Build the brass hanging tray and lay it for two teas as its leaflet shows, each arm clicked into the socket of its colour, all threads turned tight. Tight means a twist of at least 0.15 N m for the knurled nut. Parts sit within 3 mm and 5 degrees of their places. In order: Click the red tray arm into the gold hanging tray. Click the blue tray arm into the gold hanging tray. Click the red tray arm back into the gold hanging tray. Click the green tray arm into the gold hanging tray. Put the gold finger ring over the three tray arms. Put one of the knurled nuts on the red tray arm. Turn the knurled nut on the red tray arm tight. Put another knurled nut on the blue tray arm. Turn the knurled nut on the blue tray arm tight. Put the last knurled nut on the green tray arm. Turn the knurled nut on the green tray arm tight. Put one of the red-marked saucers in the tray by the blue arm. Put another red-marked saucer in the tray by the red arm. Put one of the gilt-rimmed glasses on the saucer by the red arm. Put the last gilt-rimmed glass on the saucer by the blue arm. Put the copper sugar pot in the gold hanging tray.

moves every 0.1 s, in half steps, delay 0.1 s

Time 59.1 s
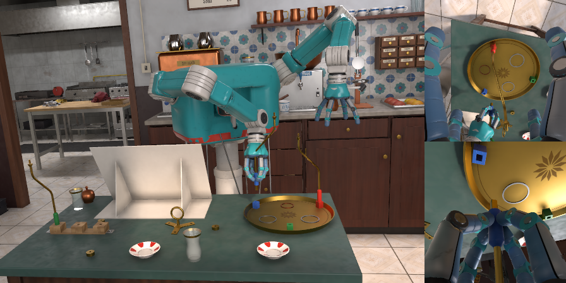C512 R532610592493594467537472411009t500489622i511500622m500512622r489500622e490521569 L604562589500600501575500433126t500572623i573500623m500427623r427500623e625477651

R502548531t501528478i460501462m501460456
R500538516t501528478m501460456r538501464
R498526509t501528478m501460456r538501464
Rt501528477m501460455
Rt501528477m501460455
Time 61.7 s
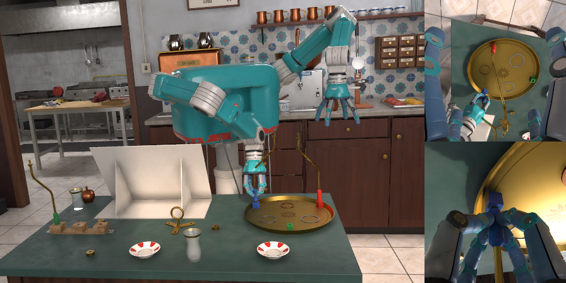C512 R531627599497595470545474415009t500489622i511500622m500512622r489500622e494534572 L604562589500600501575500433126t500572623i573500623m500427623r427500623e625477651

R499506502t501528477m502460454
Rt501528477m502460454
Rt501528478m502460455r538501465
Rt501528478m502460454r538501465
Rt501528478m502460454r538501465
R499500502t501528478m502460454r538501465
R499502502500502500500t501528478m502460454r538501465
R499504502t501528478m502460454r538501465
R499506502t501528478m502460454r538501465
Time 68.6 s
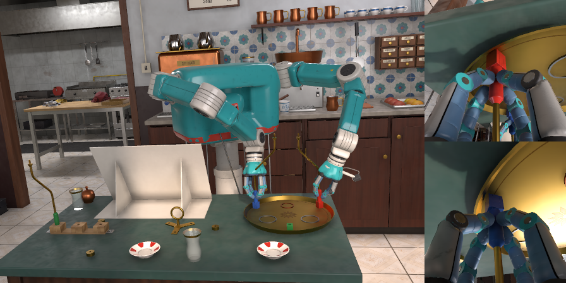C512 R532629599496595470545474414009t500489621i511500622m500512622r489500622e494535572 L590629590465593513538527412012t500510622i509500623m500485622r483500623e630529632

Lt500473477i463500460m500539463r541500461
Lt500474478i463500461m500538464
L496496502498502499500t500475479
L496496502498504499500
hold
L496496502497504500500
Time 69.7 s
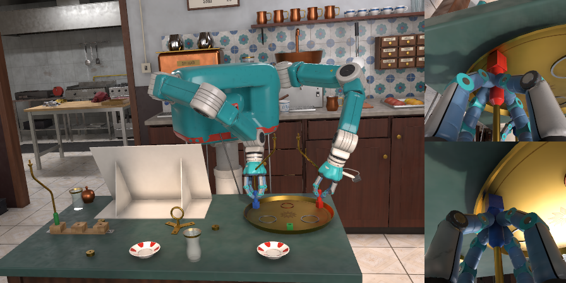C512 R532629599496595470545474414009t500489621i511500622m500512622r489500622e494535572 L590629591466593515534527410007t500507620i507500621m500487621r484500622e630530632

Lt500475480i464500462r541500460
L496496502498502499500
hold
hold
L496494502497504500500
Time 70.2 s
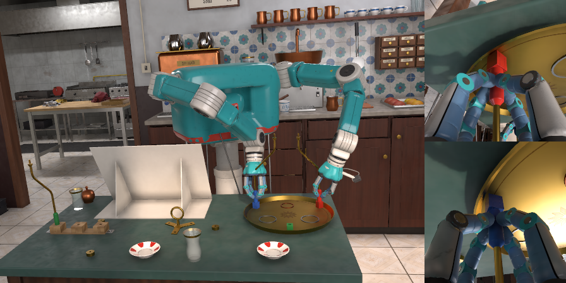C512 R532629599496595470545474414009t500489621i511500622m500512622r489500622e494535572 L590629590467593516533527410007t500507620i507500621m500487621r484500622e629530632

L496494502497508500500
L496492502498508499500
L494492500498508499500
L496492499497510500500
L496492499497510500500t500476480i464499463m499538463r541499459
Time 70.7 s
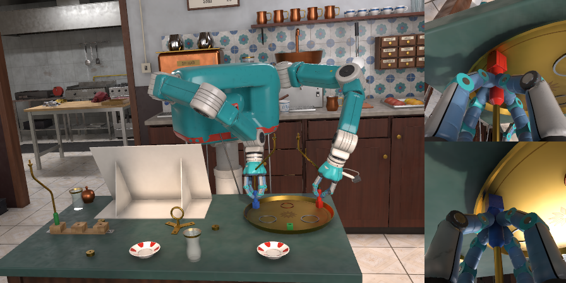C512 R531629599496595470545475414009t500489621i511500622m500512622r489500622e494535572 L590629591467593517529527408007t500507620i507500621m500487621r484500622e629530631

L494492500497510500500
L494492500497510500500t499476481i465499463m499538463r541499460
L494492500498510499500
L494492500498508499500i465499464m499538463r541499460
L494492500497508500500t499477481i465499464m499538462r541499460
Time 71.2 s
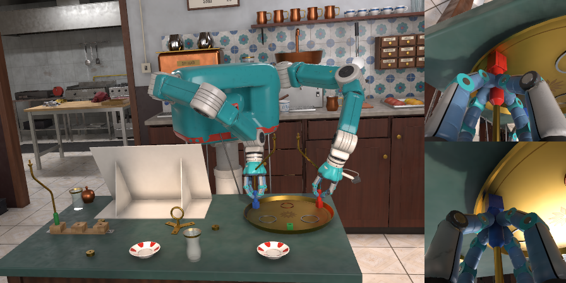C512 R531629599496595470545475414009t500489621i511500622m500512622r489500622e494535572 L590629590469593520522527406006t500507620i506500621m500487621r484500622e628531631

Lt499477481i465499464m499538462r541499459
L494492500499506502500t499477481i465499464m499538462r541499459
Li465499464m499538462r541499459
Li465499464m498538462r541499459
Li465499464m498538462r541499459
Lt499477482i465499465m498538462r541499459
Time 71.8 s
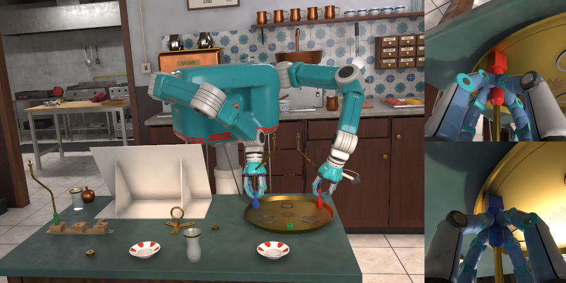C512 R531629599496595470545475414009t500489621i511500622m500512622r489500622e494535572 L590629590469593521520527406006t500507620i506500621m500487621r484500622e628531630

Lt499477482i465499465m498539462r541499459
L494492500497502500500t499477482i465499465m498539462r541499459
Lt499477482i465499465m498539462r541499459
Lt499477482i465499465m498539462r541499459
Lt499478482i465498465m498539461r541499458
L494492500497498500500t499478482i466498465m498539461r541499458
L494494500497492500500t499478482i466498465m498539461r541499458
L496494502498492499500t499478482i466498466m498539461r541499458
Rt500523484i466499472m501467473r532499474 L494496500499494502500t499478483i466498466m498539461r542499458
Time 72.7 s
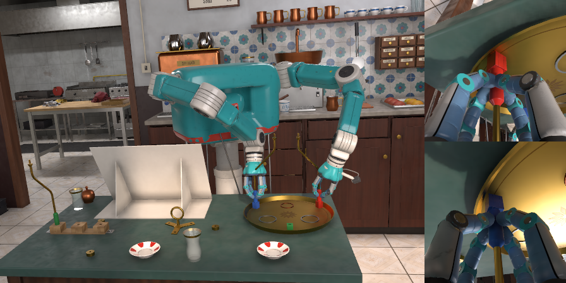C512 R531629599496595470545475414009t500489621i511500622m500512622r489500622e494535572 L590629590468593519524527407006t500507620i506500621m500487621r484500622e628531631

Rt500508495i486500493m500487493r513500493 Lt499478483i466498467m498539461r542499458
Rt500499500i501500500m500501500r499500500 Lt499478483i466498467m498539461r542498458
R500502500t500498500i502500500m500502500r499500500 L494496500498500499500t499478483i466498467m498539461r542498458
Rt500497500i503500500m500502500r498500500 Lt499478483i466498467m498539460r542498457
Rt500496500i503500500m500503500r497500500 Lt499478483i466498467m498539460r542498457
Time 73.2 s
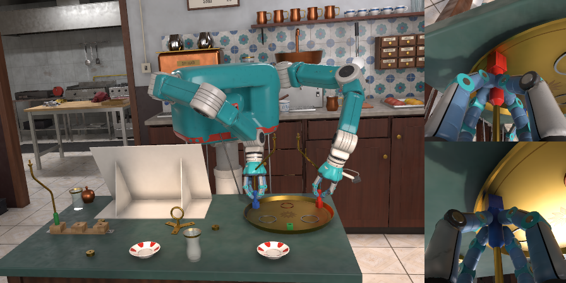C512 R531629599496595470545474414014t500487622i513500623m500514623r486500623e494535572 L590629590468593518526527407006t500506620i506500621m500487621r484500622e629531631

Rt500488501i513500500m500512500r489500500 Lt499479483i466498467m498539460r542498457
Rt500489501i511500500m500511500r488500500 Lt499479483i467498467m498539460r542498457
Rt500493501r491500501 Lt499479484i467498468m498539460r542498457
Lt499479484i467498468m498539460r542498457
Lt499479484i467498468m498539460r542498457
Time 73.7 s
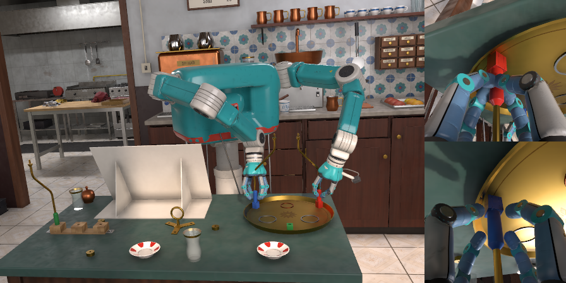C512 R532630599497595470545474414037t500475623i525500623m500525623r475500623e494536572 L590629590468593518526527407006t500506620i506500621m500487621r484500622e629531631

Lt499479483i467498468m498539459r542498456
Rt500499500 Lt499479483i467498468m498539459r542498456
Lt499479484i467498468m498539459r542498456
Lt499479484i467498469m498539459r542498456
R499496502 Lt499479484i467498469m498539459r542498456
R499486504 Lt499479484i467498469m497539459r542498456
R501476508 Lt499479484i467497469m497540458r542498455
R501466511 Lt499479484i467497469m497540458r542498455
R501458514 Lt499479484i468497469m497540458r542498455
R500450516 Lt499480485i468497470m497540459r542498456
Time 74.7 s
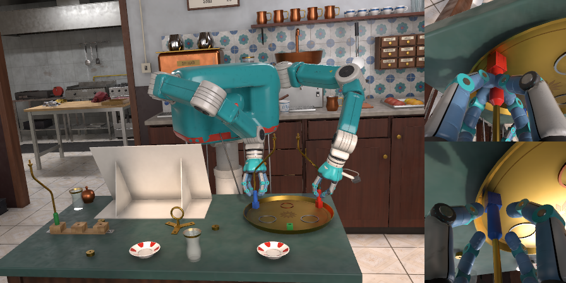C512 R532625600497595470545474414039t500474623i526500623m500526623r474500623e495533572 L590629590468593518526527407006t500506620i506500621m500487621r484500622e629531631

R502448520 Lt499480484i468497470m497539458r542498455
R511460528500498497500 Lt498480485i468497470m497540458r542498455
R523476535499494492500t500504500i496500500m500496500r505500500 Lt498480485i468497470m497540458r542498455
R545494536500490484500t500505500i495500500 Lt498480485i468497471m497539458r542498455
R565506529501486480500t500505500m500495500r506500500 Lt498480485i468497471m497540458r542498455
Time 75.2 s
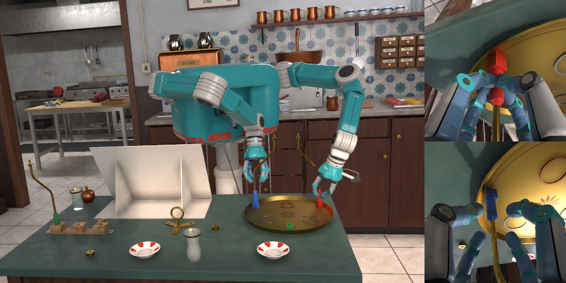C512 R535615606500595469546473415037t500475623i525500623m500525623r475500623e497527573 L590629590468593518526527407006t500507620i506500621m500487621r484500622e629531631

R576510510502484476500t500505500i495500500m500495500r506500500 Lt498480485i468497471m497540458r542498455
R579512488502482473500t500505500i495500500m500495500r506500500 Lt498480485i468497471m497540458r542498455
R575520477502482473500t500505500i495500500m500495500r506500500 Lt498480485i468497471m497540457r542498454
R570528476504482474500t500505500i495500500m500495500r506500500 Lt498480485i468497471m497539458r542498454
R568538476505482475500t500505500i495500500m500495500r506500500 Lt498480485i469497471m497539458r542498454
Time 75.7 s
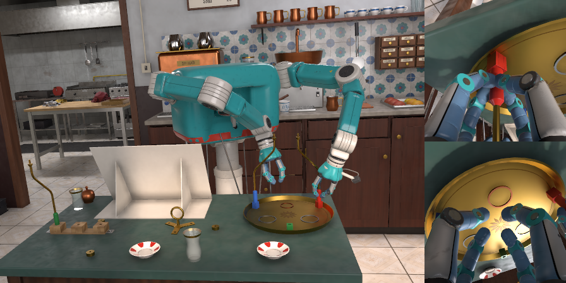C512 R555619607524593473551464422022t500483623i518500623m500518623r483500624e500531576 L590629590468593518526527407006t500507620i506500621m500487621r484500622e628531631

R566544478505484475500t500505500i495500500m500495500r506500499 Lt498480486i469497472m497540458r542498454
R556546484504486480500t500505500i495500500m500495500r506500499 Lt498480486i469497472m497540458r542498454
R541544493502490486500t500505500i495500500m500495500r506500500 Lt498480486i469497472m497539458r542498454
R524536500502494491500t500505500i494500500m500495500r505500500 Lt498480485i469497472m497539458r542498454
R510526503502496494500t500505500i494500500m500494500r505500500 Lt498480485i469497473m497539458r542498454
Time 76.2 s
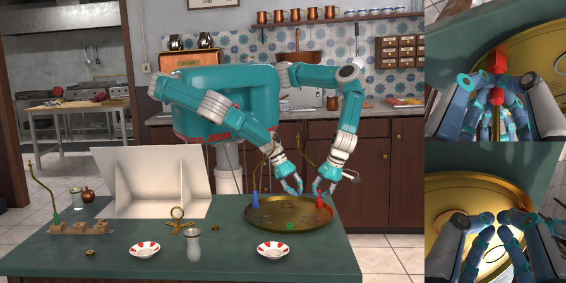C512 R571631603544588482554458427008t500490623i511500623m500512623r491500623e499543577 L590629590468593518526527407006t500507621i506500621m500487621r484500622e629531631

R505512504t500506500i494500500m500494500r505500500 Lt498480486i469497473m497540458r542498454
R502502504i494500499m500494499r505500499 Lt498480486i469497473m497539458r542498454
R499498502t500506497i493500496m500493496r508500496 Lt498480485i469496473m497539458r542498453
Rt500507496i491500496m500492496r509500495 L497496500t498480485i469496473m497539457r542498453
Rm500492496 Lt498481485i470496473m497540457r542498453
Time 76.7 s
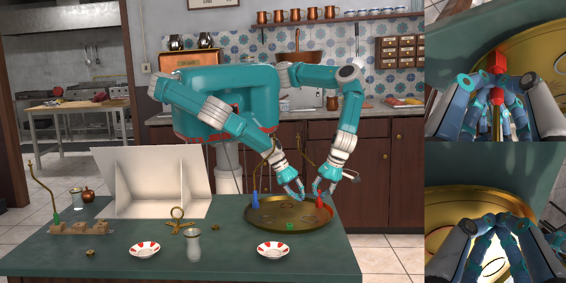C512 R573635603547587484554457428001t500493625i507500624m500508624r493500625e499547579 L590629590468593518526527407006t500507621i506500621m500487621r484500622e629531631

Rt500508496i491500496m500491496r509500495 Lt498481485i470496473m497539458r542498453
R499500502 Lt498481486i470496474m497539458r542498453
R499504502t500507496 Lt498481486i470496474m497539458r542498453
R499506502m500492496 Lt498481486i470496474m497539458r542498453
R499506502r508500496 Lt498481486i470496474m497539458r542498453
R499508502t500506497 Lt498481487i470496475m497539458r542498453
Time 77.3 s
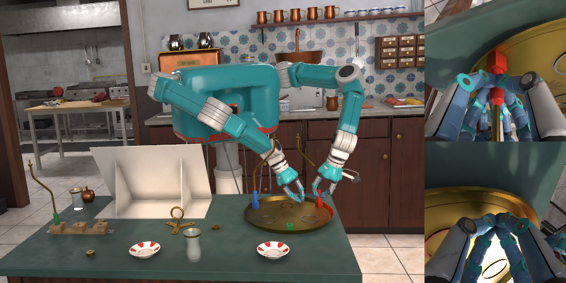C512 R573636603547587484554457427001t500493624i507500625m500507624r494500625e499548579 L590629590468593518526527407006t500507621i506500621m500487621r484500622e629531631

R499508502 Lt498481487i470496475m497539458r542498453
R500508500t500506497i492500496 Lt498481487i470496475m496539458r542498453
R500496500t500511493i484500490m500484490r516500490 L499498502500500500500t498481486i470496475m496539458r542498453
Rt500523483i468500473m500468474r532500473 Lt498481486i470496475m496539458r542498453
Rt500533470i458500452m500459454r542500452 Lt498481486i471496475m497540456r542498452
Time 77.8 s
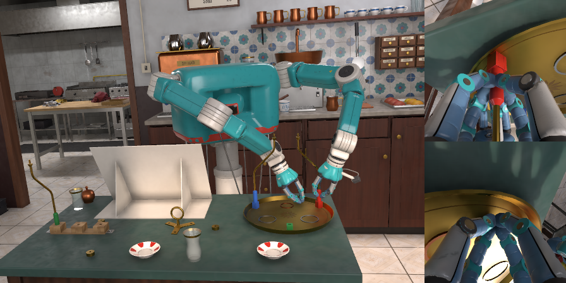C512 R573637604547587484554457428000t500494624i506500624m500507624r494500624e499548579 L590629590468593518526527407007t500507621i506500621m500487621r484500622e628531631

R499498502t500533469i458500451m500459452r542500450 Lt498481486i471496475m496540456r542498452
Rm500459453r542500451 Lt498481486i471496476m496540457r542498452
Rt500533470i458500452m500460454 Lt498481486i471496475m496539457r542497452
R499500502t500530473i461500457m500462459r540500456 Lt498487491i478495484m495536466r539497461
R499506502t500525480i466500468m500467469r535500467 Lt498490494i483494489m495533471r536496467
R499510502t500519485i473500477m500474478r528500477 Lt498490494i483494489m495534468r536497467
R499514502t500521485i471500476m500472477r529500476 Lt498490494i483494489m495535468r537497466
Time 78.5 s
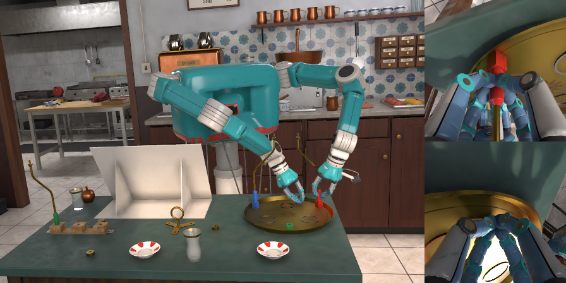C512 R573637603547587483554457428000t500495623i505500624m500505623r495500624e499549579 L590629591468593518526527407007t500508621i506500622m500487621r484500622e628531631

R499516502t500530473i460500456m500461458r540500456 Lt498489494i483494489m495535469r538497463
R497518500t500532471i459500452m500460454r541500452 Lt498486491i478495485m495537464r540497458
Lt498483488i474495480m496539458r542498454
R499518502r541500453 Lt498480486i471495476m496540454r542498453
R499520502 Lt498480486i471495476m496540454r542498453
Ri458500453m500460455r542500453 Lt498481487i471495477m496539457r542498453
Lt498481486i472495477m496539458r542498453
Lt498481486i472495477m496539457r542498453
Lt498481486i472495477m496540456r542498452
Ri458500452 Lt498481486i472495477m496540456r542498452
Lt498481487i472495477m496539457r542498452
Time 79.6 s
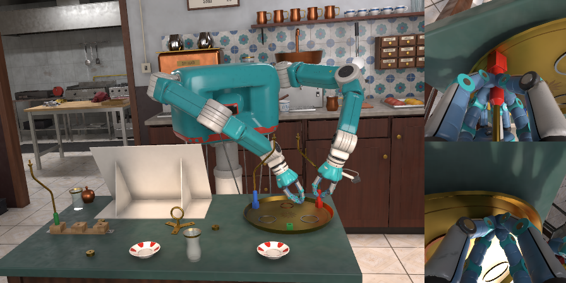C512 R573638603547586483554456428000t500496622i505500623m500505623r495500623e499549579 L590629591468593518526527407007t500507621i506500621m500487621r484500622e628531631

L499496502t498481487i472495477m496539457r542498452
L499494502t498481487i472495477m496539457r542498452
L499492502t498481486i472495477m496539456r542498452
L499490502t498481486i472495477m496539456r542498452
L499488502t497481487i472495478m496539456r542498452
R499518502 L500486500t497481487i473495478m496539456r542498452
Lt497481487i473495478m496539456r542498452
L500484500t497481487i473495478m496540456r542498452
L499482502t497481487i473495478m496539456r542498452
L498482499t497481486i473495478m496539456r542498451
L497480497t500474477i464500460m500538464r541500463
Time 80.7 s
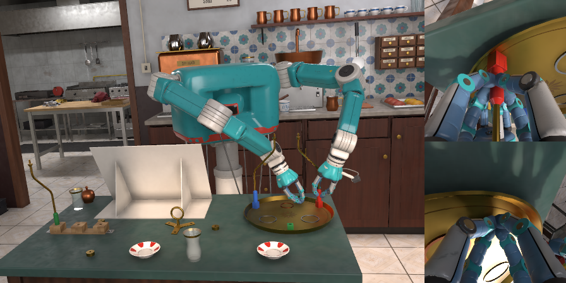C512 R573638604547587484554457428000t500496622i505500623m500505623r495500623e499549579 L590629591468593519526527407007t500507621i506500622m500487621r484500622e629530631

hold
hold
hold
R496520499 Li465500461r542500461
hold
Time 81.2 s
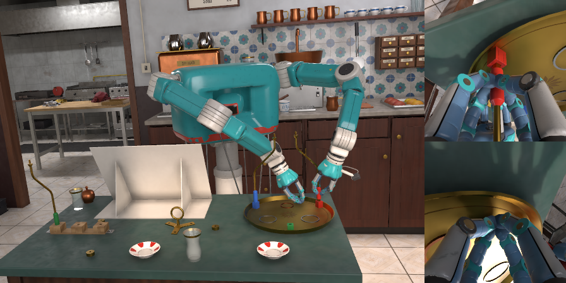C512 R573638604548586483554457428000t500496622i505500623m500505623r495500623e499549580 L590627591469593518526527407006t500506620i506500621m500487621r483500622e629529631

hold
R496512499
R494502500
R492484501
R487464502r542500452
R488450505500500503500 L498496499
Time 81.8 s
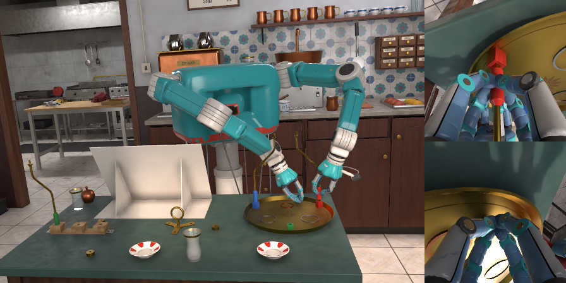C512 R572636604547587483554457427000t500496622i505500623m500505623r495500624e499548579 L590627591469593519526527407006t500506620i506500621m500487621r483500622e629529631

R486442507502500504500 L498498499499502502500t500476479i465500462
R487424502503502508500 L498500499
R488408498504504514500t500531473i459500454m500460456r542500453 L498500499497502500500
R494400492506504518500t500514491i473500479m500475481r527500479 L498502499497502500500
R499398489507502519500t500479506i510500502m500512504r491500502 L500502500497502500500
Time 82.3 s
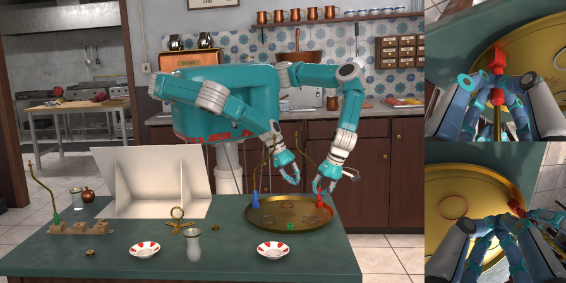C512 R569617604539591485556463425000t500495623i505500623m500505623r495500624e498533574 L590628591469593519524527407006t500506620i505500621m500487621r483500622e629529631

R502400486509502521500t500440503i554500504m500557504r447500504 L500502500499502502500
R504402483509504521500t500437500i563500501m500566500r437500501 L500500500499502502500
R506402481510504522500t500451494i557500496m500556496r442500496 L500502500497502500500
R507402480510504522500t500480494i531500493m500528493 L500502500497504500500t500480485i469500471m500534472r538500469
R508400472507504522500m500520493r486500495 Lt500482486i470500471m499533473r537500470
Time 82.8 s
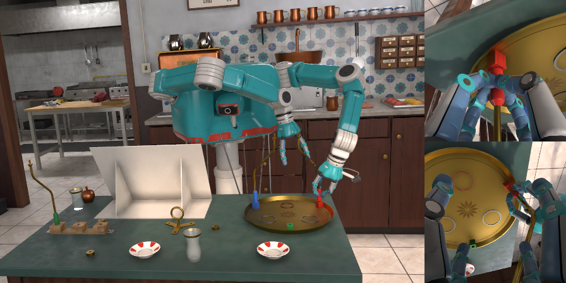C512 R569591600521597492559481422116t500431624i564500626m500560628r436500626e497514574 L590629590468593518522526406006t500506620i505500621m500487621r483500622e629530631

R508404472510504522500t500498499i505500498m500509496r495500498 Lt500482487i471500473m499532474r536500471
R508404472509504521500t500499500m500503499 Lt500482486i470500472m499533473r537499470
R508406472508504518500 Lt500479483i467500467m499536468r540500465
R507418477507502514500m500499501 Lt500477480i465500461m499538463r542500460
R506434481504502511500
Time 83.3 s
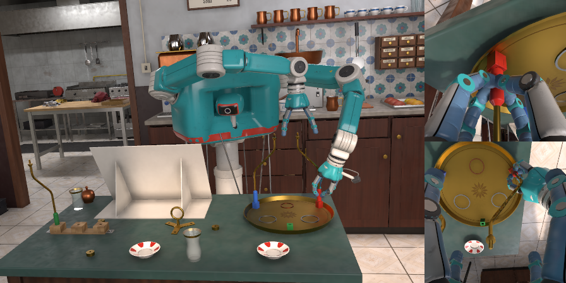C512 R571565592503600499558498419126t500427623i572500623m500574623r428500623e499505578 L590629590469593519521526406006t500506620i505500621m500487621r483500622e629531631

R503450487
R502464491 Lt500477481m499538463
R501480496
hold
hold
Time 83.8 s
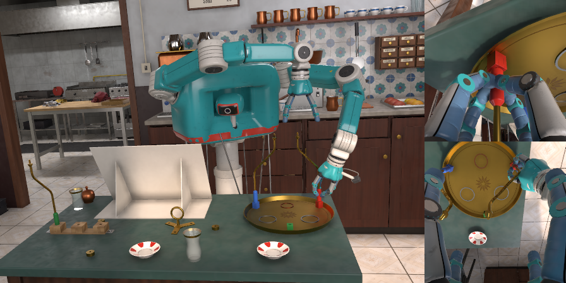C512 R572556589499600500558501418126t500427623i573500623m500573623r428500623e500501581 L590629590469593519521526406005t500506620i505500621m500487621r483500622e629531631

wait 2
R499498502 L499500502
L499502502
L499504502
L499508502
R499498502 L499510502
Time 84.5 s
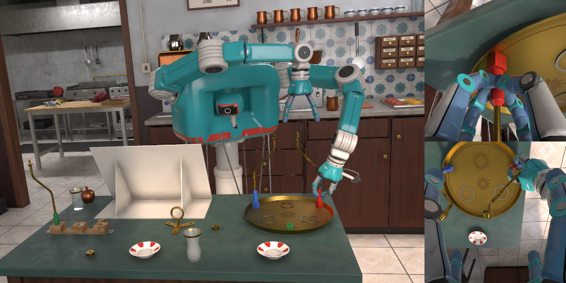C512 R572556589499600500558500418126t500427623i573500623m500573623r428500623e501501581 L590629590468593519521526406005t500506620i505500621m500487621r483500622e628531631

L499514502
L499516502t499478482i465500462m499538463r542499459
L499518502t500476479m500538464r542500462
hold
L497514503
L497506503
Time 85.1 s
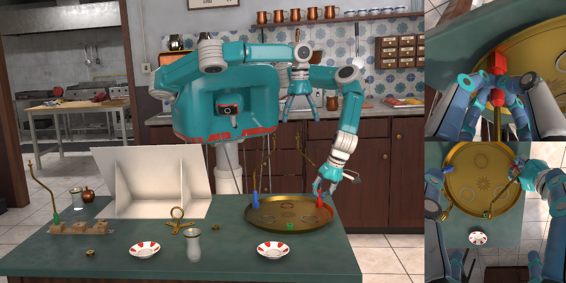C512 R572556589499600500558500418126t500427623i573500623m500573623r428500623e500501581 L591630590468593519521526406005t500506620i505500620m500487621r483500622e628532631

L497498503
L497494503
L497490503
hold
hold
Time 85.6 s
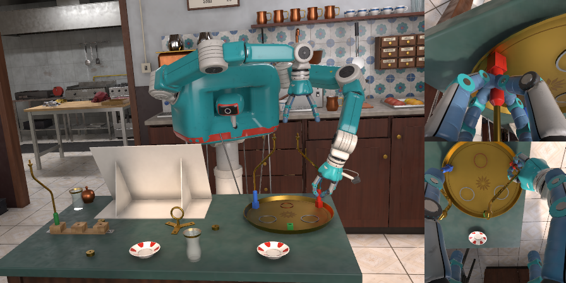C512 R572556589499600500558500418126t500427623i573500623m500573623r428500623e500501581 L590629591469593519521526406005t500506620i505500621m500487621r483500622e629531631

hold
L499496502500500500500
hold
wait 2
Lt500479483i468500469m500534471r538500470
Lt500490494i484500489m500517490r519500490
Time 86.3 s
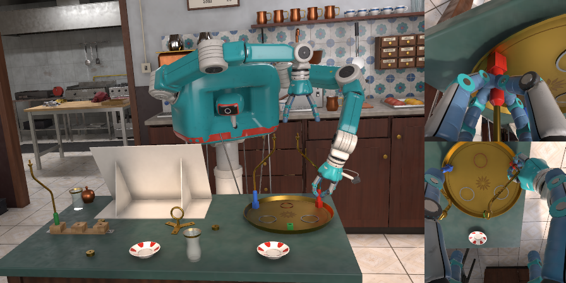C512 R572556589499600500558500418126t500427623i573500623m500573623r428500623e500501581 L590629591469593519521527406005t500506620i505500621m500487621r483500622e629531631

Lt500501500i501500500m500500501r500500501
L499496502t500502500i502500500m500499500r499500500
Lt500503499i504500500m500498499r498500499
Lt500504499i504500500m500497499r497500499
Lt500513501i515500501m500489500r490500499
Lt500513502i515500501m500487500r489500500
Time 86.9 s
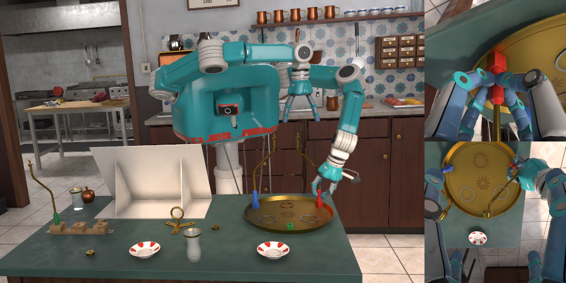C512 R572556589499600500558500418126t500427623i573500623m500573623r428500623e500501581 L590629591468593519521527406014t500510620i509500621m500483622r480500623e629531631

Lt500511503m500491501r494500501
Lt500506502i507500501m500498501r500500501
Li504500501
Lt500502500
hold
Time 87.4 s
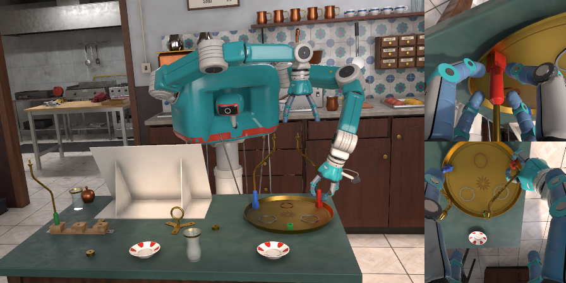C512 R572556589499600500558500418126t500427623i573500623m500573623r428500623e500501581 L590629591468593519521527406038t500525623i525500623m500474623r473500624e629531631

Lt500501500
hold
Rt500503500i497500500m500497500r502500500 L499496502
R481502494t500511500i489500500m500489500r511500500 L503486500
R457508482t500512500i488500500m500488500r512500500 L505474497
R432514463t500511499i489500499m500490499r511500499 L508464494497500500500
R414522450t500507499i489500499m500490499r510500499 L509458492
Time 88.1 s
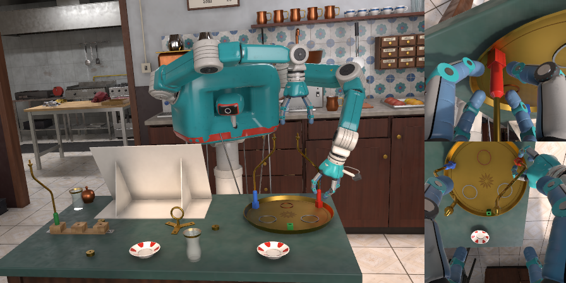C512 R566558586499600500558500418111t500438623i562500624m500562624r439500624e496501578 L591626590468593519521526406038t500526623i525500623m500474623r474500623e629529631

R408526445t500506500i489500500m500490500r511500500 L515452492
R406528444t500505500i488500500m500489500r512500500 L516446490
R407528442t500505500i487500500m500488500r512500500 L517444486
R406528444t500507500i488500500m500489500r512500500e410508470 L520444483
R406528444499502502500t500508500i488500500m500488500r512500500 L530434499
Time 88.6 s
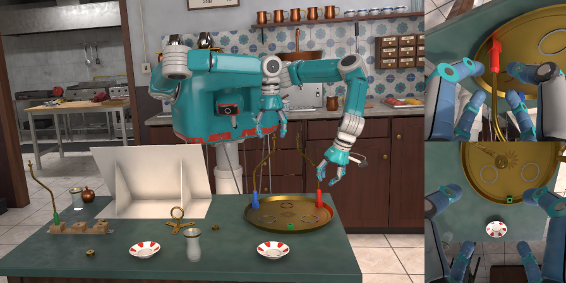C512 R542565570499600500558500418086t500447623i545500623m500547623r454500623e473503564 L596613587468593518521526406038t500526623i525500623m500474623r474500623e632522634

R406528444499504502500t500509500i488500500m500488500r512500500 L541418522t500503500i503500500m500497500r498500500
R405528448497508503500t500509500i488500500m500488500r512500500 L545416543500490497500t500511500i512500500m500489500r489500500
R404528449495512503500t500511500i495500500m500489500r505500500 L543426555498478496500t500519500i519500500m500481500r481500500
R404528449493516502500t500512500i495500500m500494500r505500500 L540436558498470493500t500524500i525500500m500475500r475500500
R404528452492520503500t500512500m500496500r504500500 L537442555498466493500t500526500i528500500m500472500r472500500
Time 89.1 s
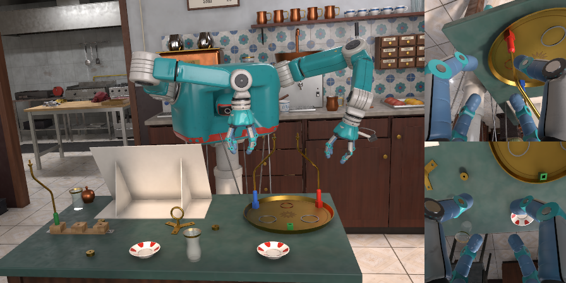C512 R517574555498600497552499414056t500462623i531500623m500531623r469500623e449506560 L606594595469594514532524408064t500539623i538500623m500462624r462500624e640508646

R401530455492522503500t500502500i494500499m500494499r506500499e423502510 L532446551498464493500t500527500i529500500m500471500r471500500e520446575
R400528460492522503500t500511496i480500492m500480492r521500492 L531448547498462493500t500519500i523500499m500478499r478500499
R398528465490522505500t500502500i499500500m500498500r502500500 L529450543499462492500m500487499
R397528470490522505500t500512497i488500495m500488495r512500495 L529452540501464493500t500505499r495500499
R396528477492524506500t500499502i510500503m500510503r490500503 L530452536501464493500
